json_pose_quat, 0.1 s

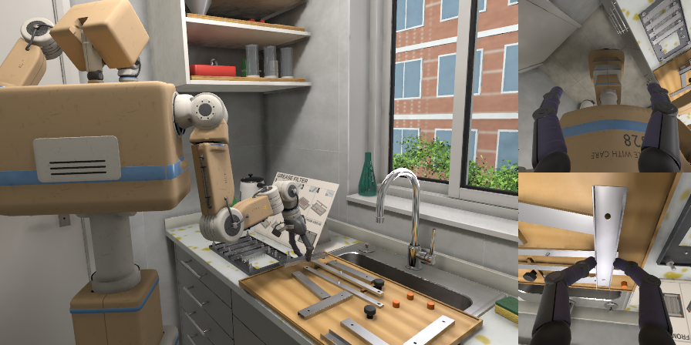R 192 -545 76, 6 -25 -97, 86 51 -8, 23, tips 0 -20 145, 0 20 146. L 284 14 504, 0 0 -100, 0 -100 0, 126, tips 0 75 146, 0 -74 147. Base. Camera -894 -419 552, 99 1 -17, 0 -100 -4
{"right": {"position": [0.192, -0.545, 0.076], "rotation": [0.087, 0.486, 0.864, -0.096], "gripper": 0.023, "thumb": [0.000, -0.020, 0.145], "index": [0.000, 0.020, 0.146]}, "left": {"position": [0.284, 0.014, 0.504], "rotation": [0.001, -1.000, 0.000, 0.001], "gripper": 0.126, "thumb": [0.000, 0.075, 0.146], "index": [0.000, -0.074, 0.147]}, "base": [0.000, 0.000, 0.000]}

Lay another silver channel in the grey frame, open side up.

{"right": {"position": [0.233, -0.504, 0.074], "rotation": [0.095, 0.480, 0.867, -0.092], "gripper": 0.009, "thumb": [0.000, 0.003, 0.134], "index": [0.000, -0.014, 0.128]}, "left": {"rotation": [0.000, -1.000, 0.000, 0.000]}}
